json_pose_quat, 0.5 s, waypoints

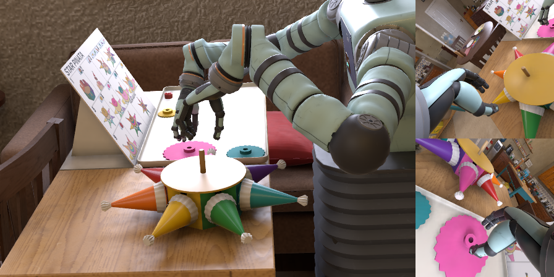R 492 -132 60, 0 0 -100, 43 90 0, 49, tips 12 9 105, 18 70 105, 3 70 105. L 413 280 223, 0 0 -100, -97 25 0, 36, tips 13 -15 105, 18 -64 105, 3 -64 105. Base. Camera 297 1504 716, 8 -92 -38, -100 -6 -7
{"right": {"position": [0.492, -0.132, 0.060], "rotation": [0.001, 0.222, 0.975, 0.000], "gripper": 0.049, "thumb": [0.012, 0.009, 0.105], "index": [0.018, 0.070, 0.105], "middle": [0.003, 0.070, 0.105]}, "left": {"position": [0.413, 0.280, 0.223], "rotation": [0.000, -0.613, 0.790, -0.002], "gripper": 0.036, "thumb": [0.013, -0.015, 0.105], "index": [0.018, -0.064, 0.105], "middle": [0.003, -0.064, 0.105]}, "base": [0.000, 0.000, 0.000]}

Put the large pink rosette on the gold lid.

{"right": {"position": [0.493, -0.131, 0.031], "rotation": [0.001, 0.222, 0.975, -0.001], "gripper": 0.039, "thumb": [0.012, 0.014, 0.105], "index": [0.018, 0.065, 0.105], "middle": [0.003, 0.065, 0.105]}, "left": {"thumb": [0.013, -0.014, 0.105], "middle": [0.004, -0.063, 0.105]}}
